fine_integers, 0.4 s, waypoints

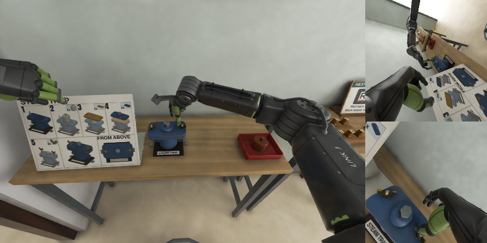R 582 12 137, -1 0 -100, 95 30 -1, 53, tips 19 9 125, 24 77 126, 6 77 125, -10 40 66, -21 39 60. L 423 326 345, 58 1 -81, -1 100 0, 20, tips 15 -22 125, 15 -71 125, 7 -44 74, -10 -40 66, -22 -39 59. Base. Head -2 43. Camera 105 0 561, 73 -3 -68, -4 -100 0
58234,1187,13690,-18510,-25215,105,5283,1884,923,12486,2363,7704,12576,624,7708,12548,-968,4021,6592,-2146,3882,5954,42273,32551,34494,-145,25184,55,1990,1502,-2232,12471,1510,-7080,12529,664,-4364,7412,-1020,-3992,6635,-2154,-3888,5943,0,0,0,-352,7518

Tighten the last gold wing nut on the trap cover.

58411,711,13677,-18542,-25222,51,3432,1508,2170,12345,2359,7699,12579,622,7702,12552,-974,4115,6531,-2098,3880,5884,42267,32545,34504,-131,25180,76,1972,1540,-2260,12378,1552,-7103,12519,658,-4378,7438,-1026,-3994,6650,-2155,-3928,5941,10,16,1,-360,7507
